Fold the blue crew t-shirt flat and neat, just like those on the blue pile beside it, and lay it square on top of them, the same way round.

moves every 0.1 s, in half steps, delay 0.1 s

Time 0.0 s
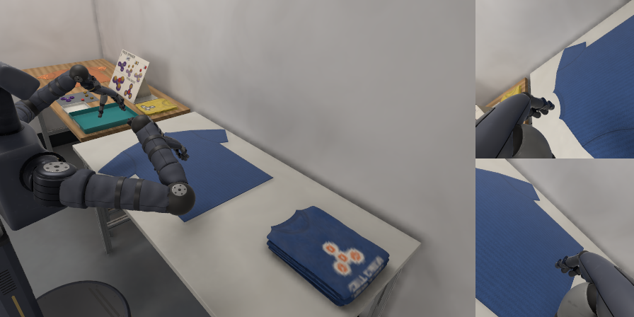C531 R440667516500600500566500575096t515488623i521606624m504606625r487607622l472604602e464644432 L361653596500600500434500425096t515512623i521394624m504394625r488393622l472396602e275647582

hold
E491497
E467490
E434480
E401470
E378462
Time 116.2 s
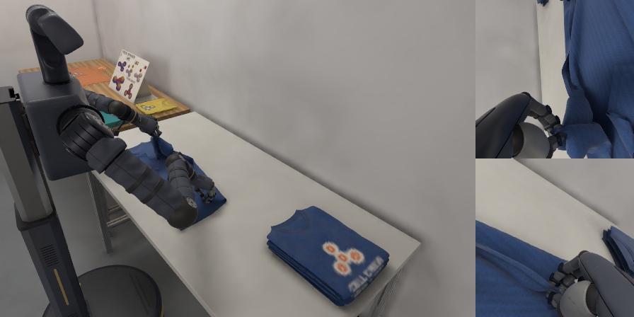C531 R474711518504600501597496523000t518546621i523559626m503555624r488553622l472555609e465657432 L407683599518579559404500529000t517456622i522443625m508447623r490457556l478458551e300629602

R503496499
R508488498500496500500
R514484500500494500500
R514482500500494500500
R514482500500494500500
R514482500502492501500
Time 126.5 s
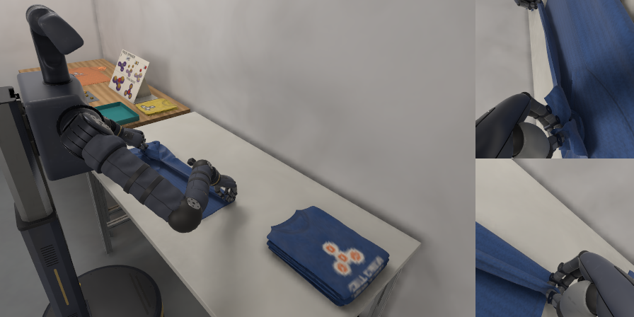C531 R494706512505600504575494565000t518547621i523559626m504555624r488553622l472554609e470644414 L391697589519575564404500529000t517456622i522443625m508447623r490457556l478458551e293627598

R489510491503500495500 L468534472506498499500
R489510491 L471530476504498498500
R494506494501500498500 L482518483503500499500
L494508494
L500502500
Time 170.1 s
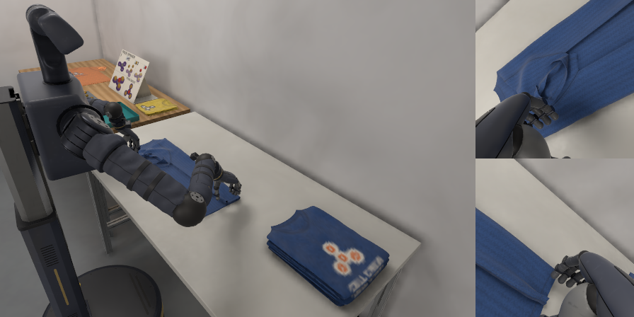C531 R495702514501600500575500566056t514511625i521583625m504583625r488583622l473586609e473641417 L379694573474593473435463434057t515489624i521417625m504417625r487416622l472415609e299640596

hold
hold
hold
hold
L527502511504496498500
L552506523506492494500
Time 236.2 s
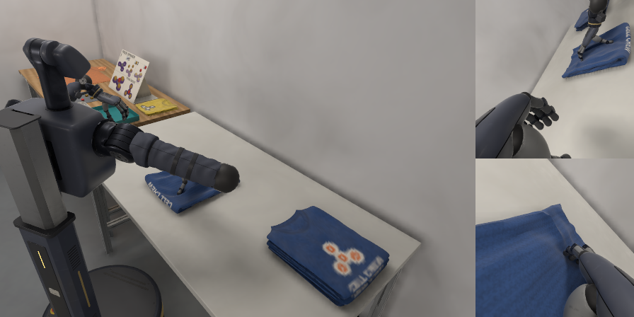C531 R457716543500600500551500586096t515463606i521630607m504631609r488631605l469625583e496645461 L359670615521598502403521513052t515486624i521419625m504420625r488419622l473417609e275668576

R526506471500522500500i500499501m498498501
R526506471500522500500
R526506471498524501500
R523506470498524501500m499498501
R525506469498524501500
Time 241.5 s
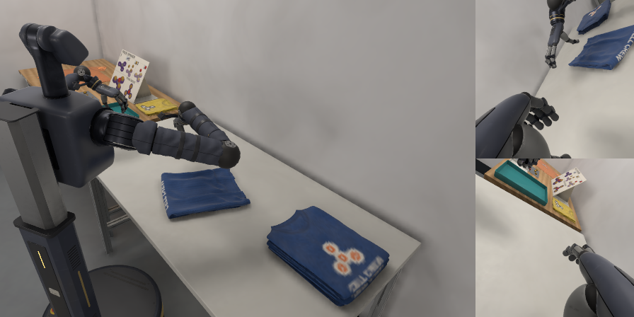C531 R440673578497600509464491593096t515464606i521630607m504630609r488631605l469625583e496638485 L359660615521598502403521513052t515486624i521419625m504420625r488419622l473417609e274657576

R463488527503470501500
R463490527502470499500
R472492521502478499500
hold
R498498501
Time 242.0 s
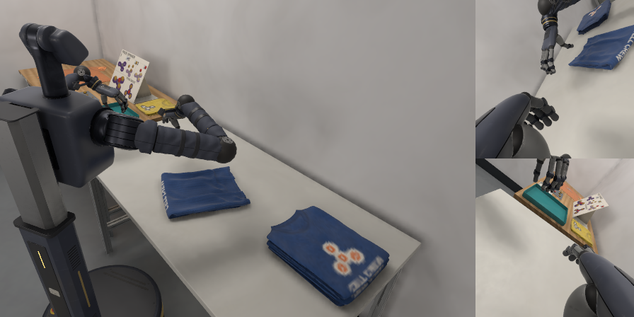C531 R431670585495599509442490581096t515464606i521630607m504630609r488631605l469625583e493640497 L359660615521598502403521513052t515486624i521419625m504420625r488419622l473417609e274657576

hold
hold
hold
hold
Rt500502503i500497504m500499501
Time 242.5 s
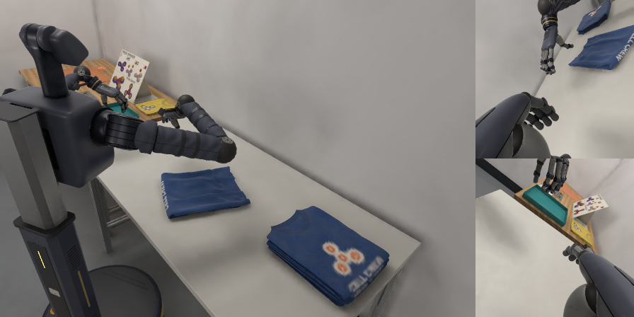C531 R431670585494599509443489581096t515464606i521630607m504630609r488631605l469625583e493640497 L359660615521598502403521513052t515486624i521419625m504420625r488419622l473417609e274657576

Rt502509508i500492508m500493506r500496504l500498502
Rt502516513i500481514m500487511r500488510l501493508
Rt499520513i500482512m500485512r500485512l501489512
Rt500515508m500484510r500483512l502483515
Rt499509504i500492504m500488506
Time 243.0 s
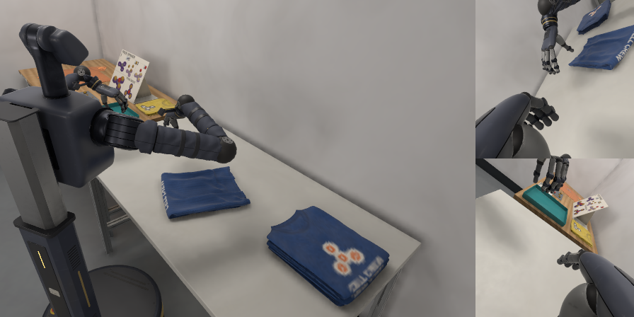C531 R431670585494599509443489581096t515482621i521612622m504616621r488618615l470617593e493640497 L359660615521598502403521513052t515486624i521419625m504420625r488419622l473417609e274657576

Rr500492504l501492506
Rl501496502
B500500501
Rl500499501 B499500506
Rl500499501 B497500515
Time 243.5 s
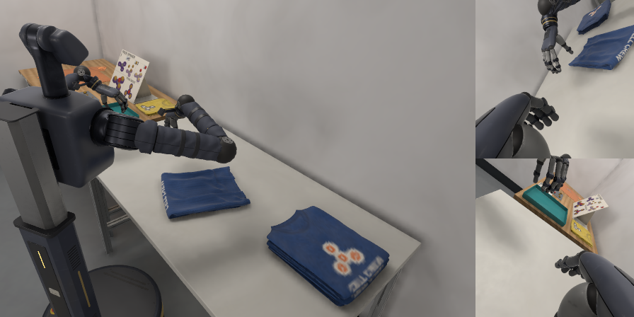C531 R431670585494599509443489581096t515488623i521606624m504607625r488608621l472604602e493640497 L359660615521598502403521513052t515486624i521419625m504420625r488419622l473417609e274657576

B496500525
R496498499500498500500l500501500 B494500534
L496500499 B492500543
B491500552
B490499559
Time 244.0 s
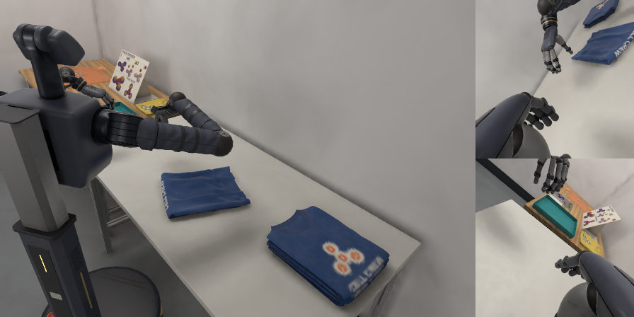C531 R416670590493599508433489573096t515488623i521606624m504606625r488608621l472604603e489640508 L341660611521598505402521501052t515486624i521419625m504420625r488419622l473417609e264657564

R498500500 B489499565
L498500498 B488499570
Rl500501499 B487499574
B486499577
B486499580
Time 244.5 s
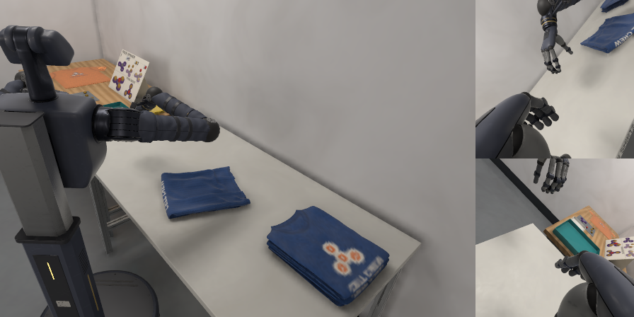C531 R384670595491599506416489553096t515488623i521606624m504606625r488608621l472602603e476641534 L305660596519598510405521475052t515486624i521419625m504420625r488419622l473417609e244657532

B486499581
B486499580
B486499578
B486499576
B487499572
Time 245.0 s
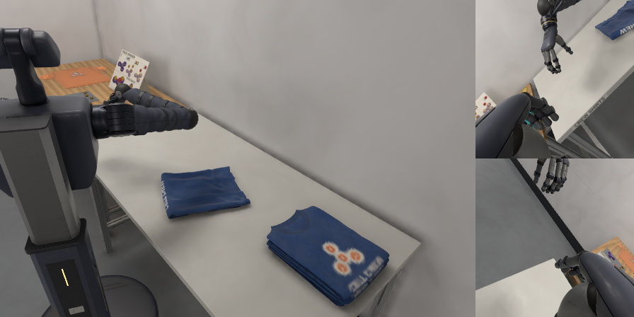C531 R347670590490599503404490526096t515488623i521606624m504606625r488608621l473601604e453641560 L271660567515598515417521448052t515486624i521419625m504420625r488419622l473417609e232657487

B488499566
B490499560
B491499553
B492499545
B493500536
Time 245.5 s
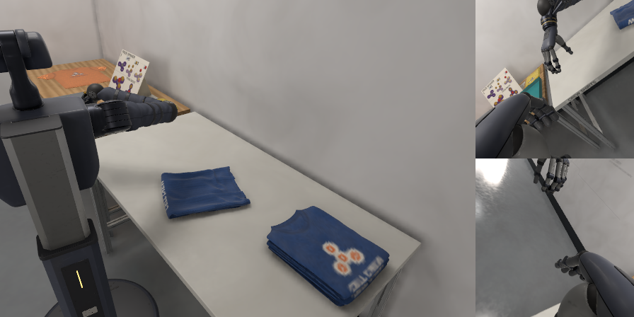C531 R320670578490599501401490503096t515488623i521606624m504606625r488608621l473601604e429641574 L252660539511598518431521431052t515486624i521419625m504420625r488419622l473417609e232657450

L502498501 B495500527
R503500502 B497500518
L502500504
B497500502
R502500501 B491500501
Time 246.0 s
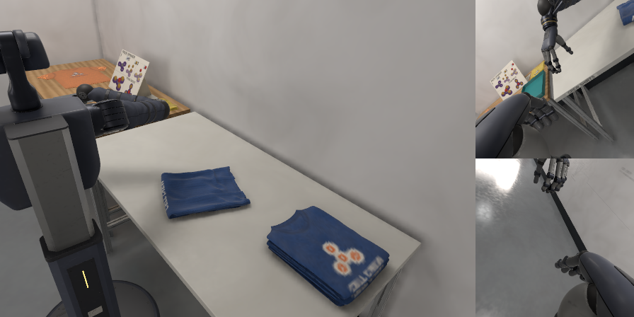C531 R312670574489599500401489495096t515488623i521606624m504606625r488608621l473601604e419640578 L247660530510598519436521426052t515486624i521419625m504420625r488419622l473417609e234657437

B482500502
B474500503
B467500504
B460500505
B453500506
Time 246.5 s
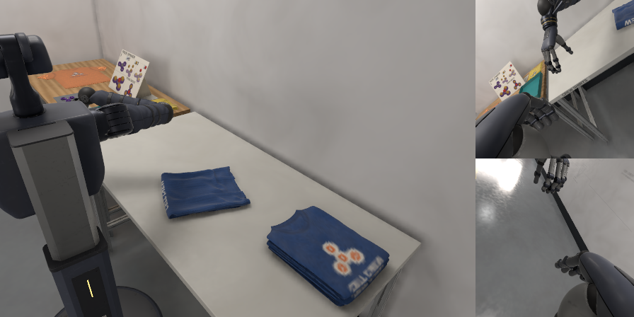C531 R319670563489599500401489494096t515488623i521606624m504606625r488608621l473601604e425640570 L254660518510598519437521425052t515486624i521419625m504420625r488419622l473417609e241657427

B447499507
L502498497 B442499509
B438499508
B435500507
B432499508
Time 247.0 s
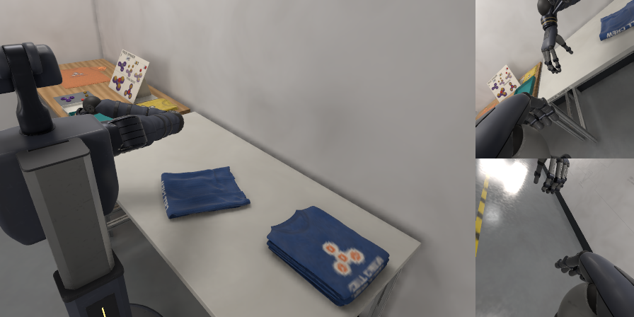C531 R334670537489599499401489491096t515488623i521606624m504606625r488608621l473601604e439640548 L271660490509598520440521423052t515486624i521419625m504420625r488419622l473417609e260657400

B430499510
B429499510
B429499509
B430499509
B433499508
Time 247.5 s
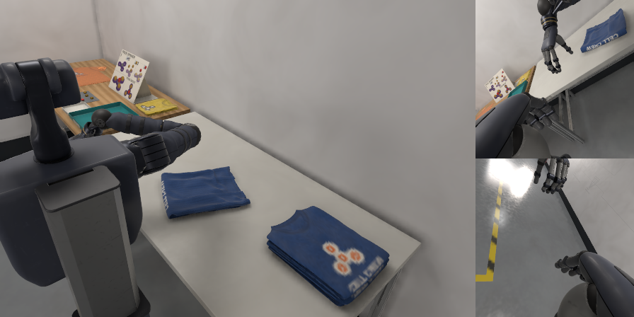C531 R355670505489599499401489487096t515488623i521606624m504606625r488608621l473601604e459640521 L294660456508598520443521421052t515486624i521419625m504420625r488419622l473417609e285657367

B436500508
B439500508
B443500508
B449499509
B455500507
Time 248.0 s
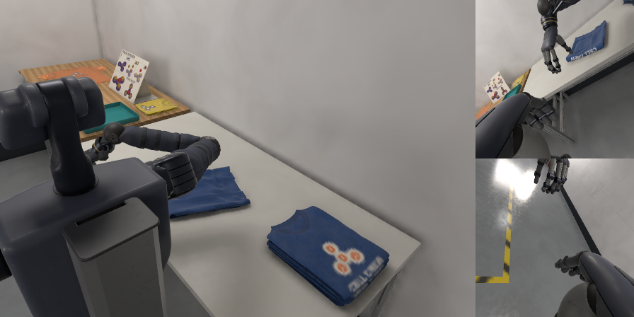C531 R374670479489599499402489484096t515488623i521606624m504606625r488608621l473601604e478640497 L314660428508598520445521419052t515486624i521419625m504420625r488419622l473417609e309657337

B462500504
B469500503
B477500504
B485500503
B493500502
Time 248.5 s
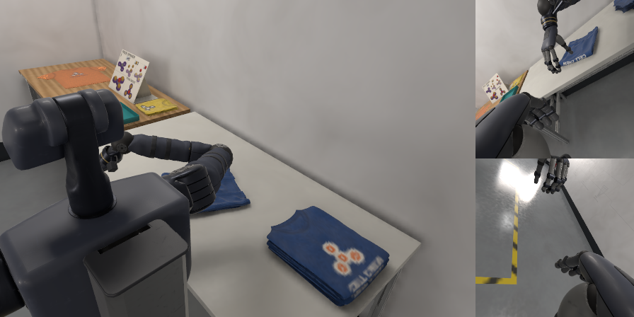C531 R385670465489599499402489483096t515488623i521606624m504606625r488608621l473601604e489640484 L326660413507598520446521418052t515486624i521419625m504420625r488419622l473417609e323657321

B498500498
B500500489
B500500478
B500500468
L504498501 B500500458
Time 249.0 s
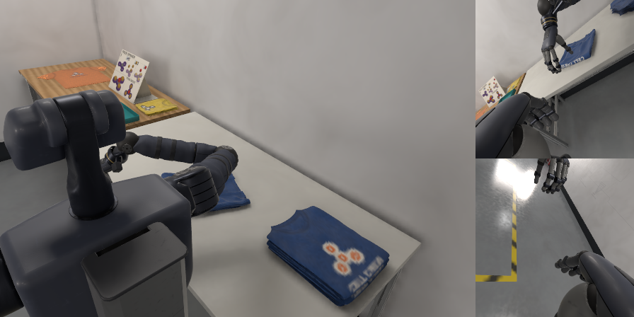C531 R390670467490599499401490487096t515488623i521606624m504606625r488608621l473601604e495640481 L328660418508598520443521421052t515486624i521419625m504420625r488419622l473417609e324657323

R504500501500502500500 B500500449
L500500503500502500500 B500500442
B501500435
B500500429
L502500501 B500500425
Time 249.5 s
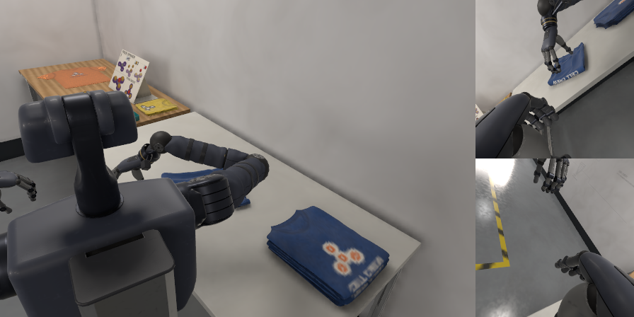C531 R416670477490599501401490509096t515488623i521606624m504606625r488608621l473601604e519640469 L345660443513598518427521435052t515486624i521419625m504420625r488419622l473417609e320657349

B500500422
L503498499 B500500420
B500500420
B500500422
B500500425
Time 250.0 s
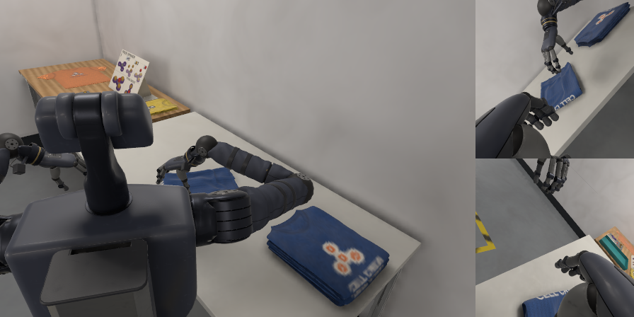C531 R454670482490599504408489538096t515488623i521606624m504606625r488608621l473601604e550640443 L376660469517598513411521460052t515486624i521419625m504420625r488419622l473417609e325657387

B500500428
B500500433
B500500440
B500500448
B500500457
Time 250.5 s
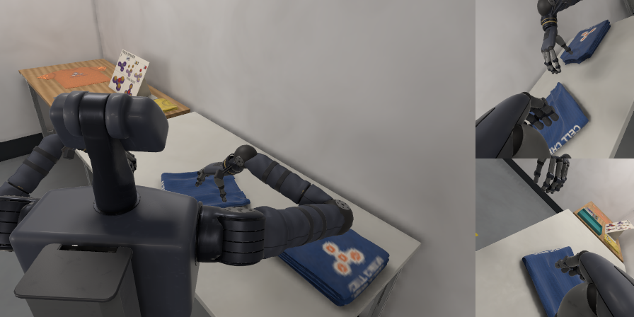C531 R486670476492599507421489560096t515488623i521606624m504606625r488608621l473601604e570640414 L408660483520598508404521483052t515486624i521419625m504420625r488419622l473417609e338657418

L496500500 B500500466
R498500500 B500500476
B500500486
R496500501 L496500499
hold
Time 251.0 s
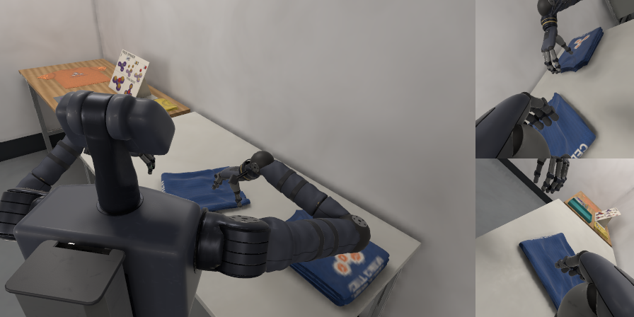C531 R498670472492599507427489567096t515488623i521606624m504606625r488608621l473601604e576640399 L421660487520598506402521493052t515486624i521419625m504420625r488419622l473417609e346657430

hold
hold
L502500500500498500500
hold
hold
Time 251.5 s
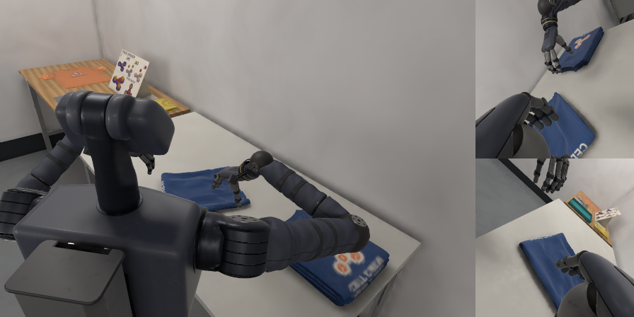C531 R497670472493599507427490567096t515488623i521606624m504606625r488608621l473601604e576640399 L420660487521598507403521492052t515486624i521419625m504420625r488419622l473417609e346657430

hold
B507500500
B519500500
B528500500
B527500500
B516500500
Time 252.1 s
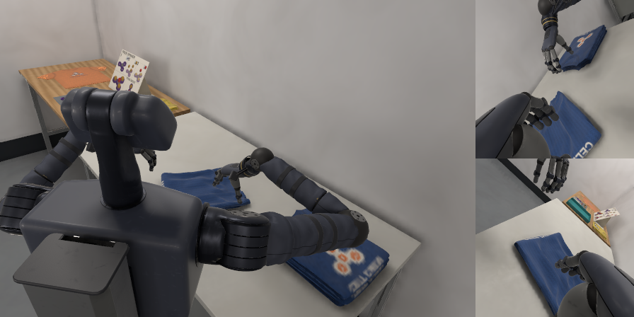C531 R498670478493599508427489567096t515488623i521606624m504606625r488608621l473601604e577640406 L421660493521598507403521492052t515486624i521419625m504420625r488419622l473417609e347657437

hold
hold
hold
hold
hold
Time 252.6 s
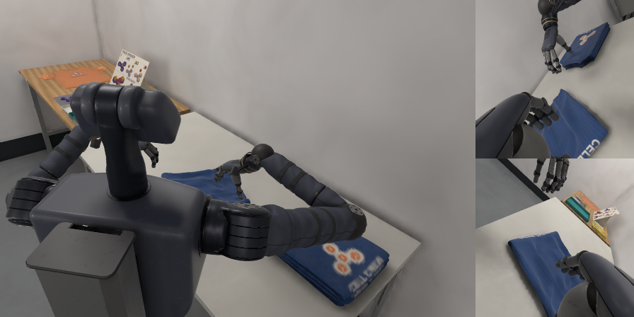C531 R499670481493599508427489567096t515488623i521606624m504606625r488608621l473601604e578640410 L421659496521598507403521492052t515486624i521419625m504420625r488419622l473417609e347657441

hold
hold
hold
hold
R475504510499488496500t500502501i500498501m500497501r500497500l499502499 L503510522500496500500
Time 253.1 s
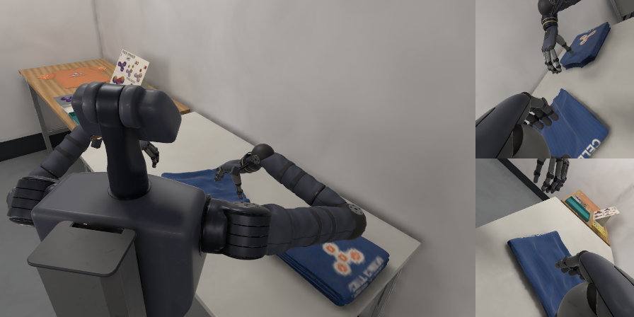C531 R499670482493599508427489567096t515488623i521606624m504606625r488608621l473601604e578640410 L422660497521598507403521492052t515486624i521419625m504420625r488419622l473417609e347657441

R450508515501476494500t500506502i500497501r500494500l499500500 L506516540500494502500i500501500r500501500l500501500
R440508517501472492500t500503501m500496500r500496500 L506518546498492502500
R441508514501472492500t500507502i500495502m500498500r500495500l500498501 L506518544500492502500
R441506514501472492500t500517503i499489502m500495500 L508518543500492502500
R441508512501472492500t500504500i500496500m500495500r500495500l500498501 L508518543500492502500t500499500
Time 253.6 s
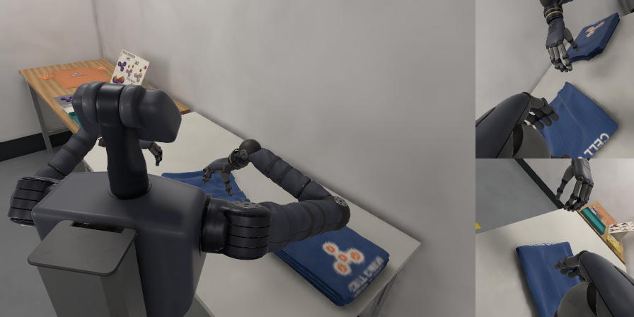C531 R487672486497600507415494552095t515493625i521602625m504602625r488602621l472599605e570643422 L423664506519598507403520487051t515486624i521420625m504420625r488419622l472418609e352657445

R441508514501472492500i500502499 L508518543500490502500m500501500
R441508514503472492500t500495498i500503498m500496500r500495500l500498501 L508518543500490502500
R441506514503472492500t500500499i500500498m500496500 L506516544500492500500
R441506514501472492500t500504501i500506499m500499500r500499500l499500500 L506516544502492502500r500501500l500501500
R441506514501472492500t500516501i500501500m500496500r500499500l500499500 L508518543502492502500i500501500
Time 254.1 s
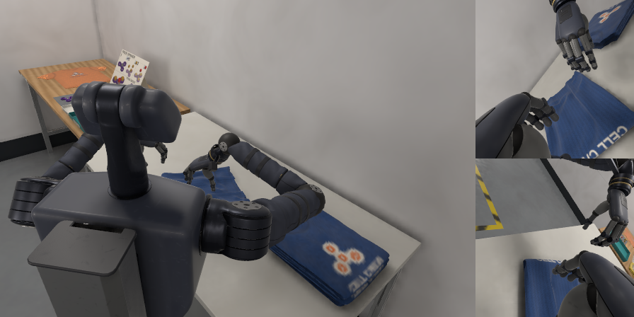C531 R471674490503600508404501527081t515498625i521593628m504595625r488595621l473596607e555643435 L425669519517598508404518479050t515486624i521420625m504421625r488419622l472418609e358657450

R441508514501472492500t500503500i500500499m500495500r500494500l500495502 L508516543500492502500
R441508514501472492500i500494499 L508516543500492502500
R441506514503474492500t500497499i500498498m500495500r500494500l500496501 L506518544500492502500t500499500r500501500
R441506514503474492500i500498498m500495500r500496500 L508518543500492502500m500501500
R441508514501472492500t500502500i500494499m500495500r500495500l500496500 L508516543502490502500
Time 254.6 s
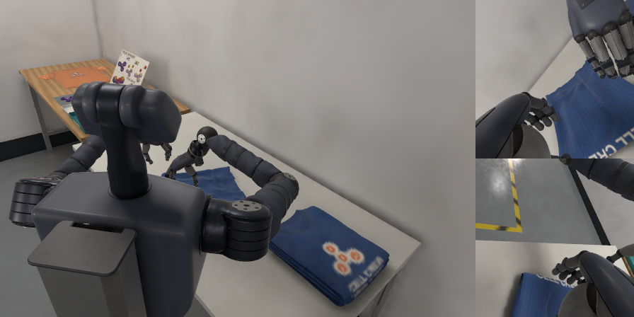C531 R456676494509599510400509501071t515504625i521591627m504589625r488588621l473589609e538641446 L427674531515599509406517472049t515485624i521421625m504421625r488420622l472419609e365655455

R441508514501472494500t500503500i500492500m500495500e429480526 L508516543502490502500
R445510512501474494500t500503500i500492500m500495500r500496500l500497500 L506520542500492502500
R467526507501484494500t500503500i500497500 L504534526
R490546501t500503500i500496500m500497500r500497500l500497500 L501550508502498500500
R502556500502500500500t500503500 L500556498
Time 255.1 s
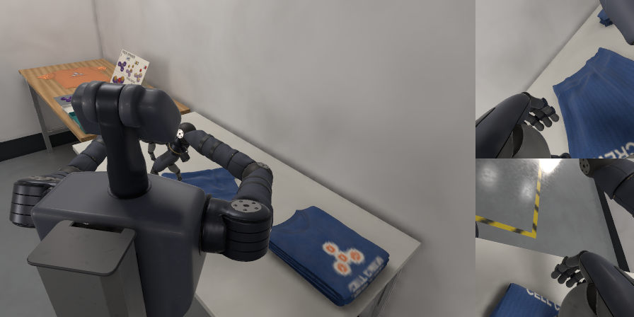C531 R442680497513598513404516478059t515508625i521583626m504582626r488582621l473584609e520638452 L429680541513599510407515465048t515485624i521421625m504421625r488421622l472419609e373653459

R502558500502500500500t500503500i500496500m500497500r500497500l500497500 L502556498502500498500
R500558500t500504500 L502556500
R498554498t500504500 L500554500
R500532498i500498500m500499500 L498532500
Rt500508499i500495499m500497499 L500510498
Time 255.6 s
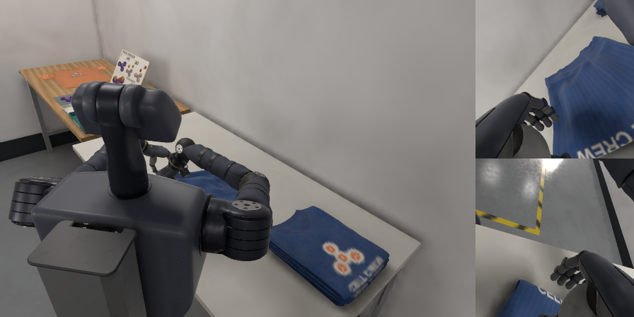C531 R442695497514598514404517478050t515513625i520578626m504578626r488579621l473581609e519645450 L429695541514598511408517465048t515485624i521421625m504421625r488421622l472419609e375659456

Rt500502500i501500500m499500500
Rm500501500
L500500500
R500500500500500498500i500501500
R500506500t500499500 L500506500
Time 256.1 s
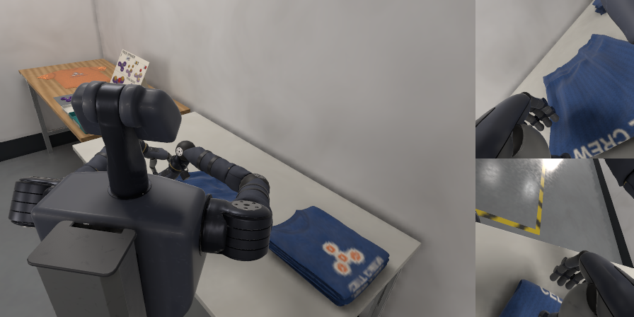C531 R442697497514598514404517478046t515516625i521578626m504578625r488579621l473581609e519646449 L429697541514598511408517465048t515485624i521421625m504421625r488421622l472419609e375659456

R500516500 L500514500500500498500
R500526500498500500500 L500526500498500498500
R500532500496502499500 L500532500
R500536502496502499500 L500536500498502500500
R500538502496500501500 L500536500498500498500
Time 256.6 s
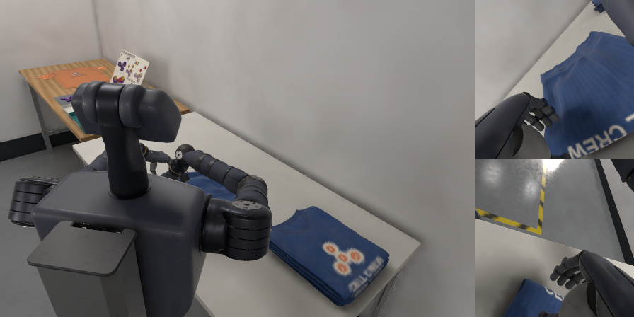C531 R442702497515598512404517479047t515516625i521578626m504578625r488579621l473581609e517648449 L429702541515598510408517465048t515485624i521421625m504421625r488421622l472419609e376660456

R500534500496500501500 L500534500498500498500
R500530498 L500530500498500500500
R500520500498500498500 L500520500498500500500
hold
R500500500500500500500
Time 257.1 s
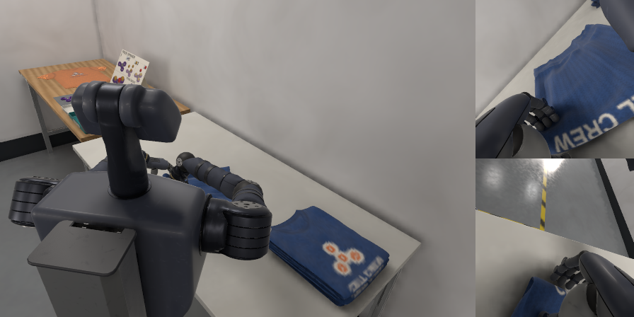C531 R442710497516598509404517478047t515516625i521578626m504578625r488579621l473581609e513651448 L429710541515599508408517465048t515485624i521421625m504421625r488421622l472419609e380661456

hold
hold
hold
hold
R500504500 L500502500
R500506500
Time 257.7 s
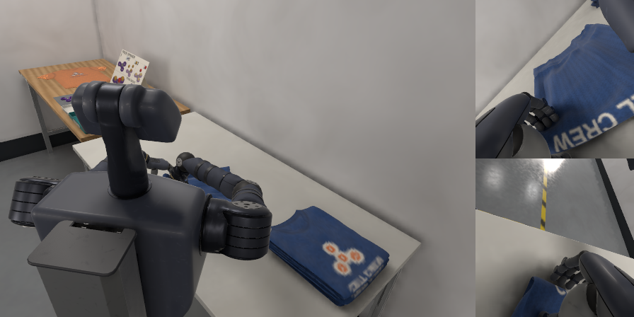C531 R442710497516598509404517478048t515515625i521578626m504578625r488579621l473581609e513651448 L429710541515599508408517465048t515485624i521421625m504421625r488421622l472419609e380661456

R500506500 L502502500
R502508500
L500504500
Ri500502500 L500504500
hold
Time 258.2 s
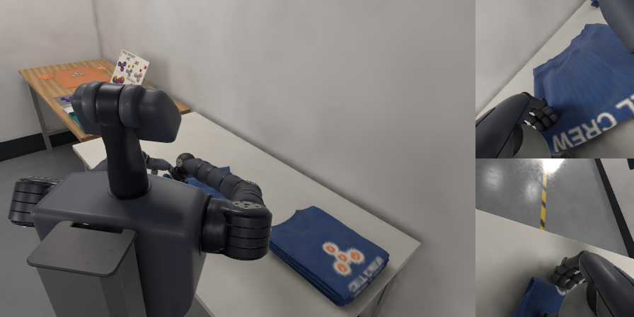C531 R442711497515598509404517478047t515515625i521577625m504578625r488579621l473581609e513652448 L429711541515599508408517465048t515485624i521421625m504421625r488421622l472419609e380661456

Rt500500499 L500504500
hold
Ri500502500
L500504502
R502508502
Ri500503501 Li500501500
Rt499501501 Li500501501
hold
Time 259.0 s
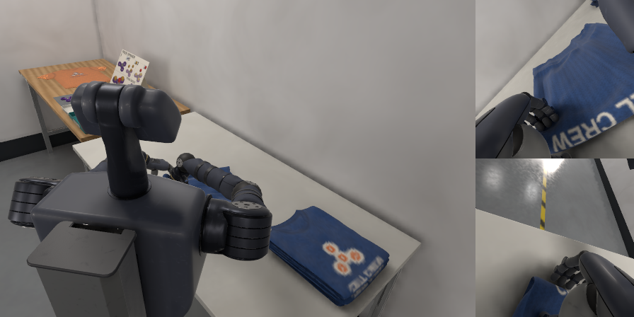C531 R442711497515599508404516478048t515515624i521577625m504578625r488579621l473581609e513652448 L429711541515599508408517465048t515485624i521421625m504421625r488421622l472419609e380661456

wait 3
R502508500500500500500 L500504500498500502500t499500500i500500499
R502508500499500504500i500504500 L502504502499500504500
R502508502 L502504502499500506500
hold
R500506500500500500500t500503499i500499500m500499500r500494500l500494500 Lt500497500i500501500m500501500r500506500l500506500
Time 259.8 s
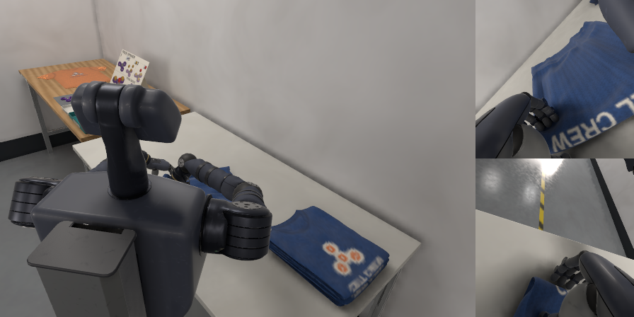C531 R442711497512599508403514478047t515516625i521578625m504578625r488579621l473581609e514652447 L429711541512599507407514465048t515485624i521422625m504421625r488421622l472419609e381661456

R500506500t501509499i500496500m500498500 Lt501489499i500505500m500503500
Rt501515497i500493499m500496499 L498504500t502481497i500510499m500505499
Ri500493499r500497500l500498500 Lt502479495i500512498m500507498r500503500l500503500
Rt501517496i500490499m500494499r500497500l500497500 L500504500t501482495i500513498m500508499r500505500l500505500
R500504500502500498500t501512498r500496500l500497500 L500504500500500498500t500494499i500507499r500506500l500506500
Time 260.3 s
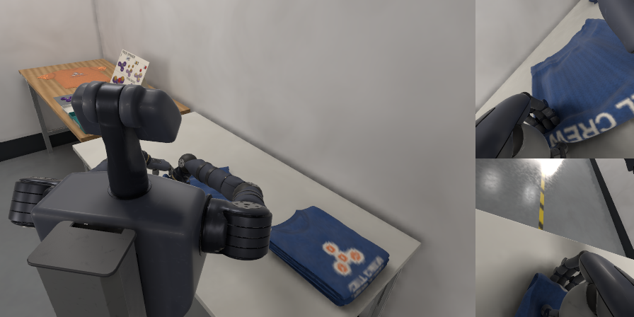C531 R442711497512599508403514478033t515526623i521572624m504575625r488573621l473575609e514653447 L429711541512599507407514465025t516468622i521430624m504426624r488427622l472425609e381661456

Rt502514497i500491499m500494499r500496500l500496500 L498504500t499502501i500503500r500506500l500505500
R500504500499500496500t501508499i500494499r500495500l500496500 L498506500500500498500t499505503i500501501r500505500l500505500
R500506502499500496500i500495499m500496500r500495500l500495500 L498504502500500498500t500504502m500501501l500503500
R500506502501500496500t500501500i500498500l500496500 L500504502501500496500t500506502i500499501m500500501r499500500l500499500
R500504500t500503500i500497500m500497501r500496500l500496500 L498506500m500498501r500502500l500501500
